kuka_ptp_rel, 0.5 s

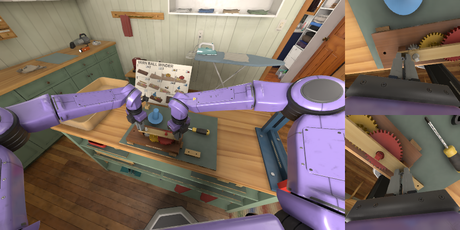R joints 122 26 58 106 93 80 13, 456 -72 100, -1 1 -100, 51 -86 -2, 10. L joints 115 29 60 91 86 88 -14, 534 121 100, 1 0 -100, -67 -74 -1, 9. Torso joints 736. Base. Head -6 46. Camera 129 -9 593, 69 -7 -72, -11 -99 0

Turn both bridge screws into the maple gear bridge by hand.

R: PTP_REL {A1 1.64, A2 -0.85, A3 -1.58, A4 0.89, A5 0.67, A6 -2.03, A7 55.70}
R: GRIP(0.5)
L: PTP_REL {A1 0.17, A2 -0.42, A3 -0.51, A4 -0.52, A5 1.03, A6 -0.24, A7 -56.47}
L: GRIP(0.2)
SET_torso({t1 0.8})
